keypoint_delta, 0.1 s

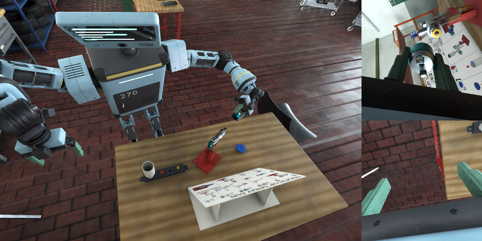R -383 539 263, -1 100 1, 96 0 29, 110. L 329 705 609, -68 7 -73, 44 84 -33, 38. Base. Camera 907, 3 78 62, 100 -3 0

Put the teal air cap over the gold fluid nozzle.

R499500500 L487543485480453515518514488 B500500500
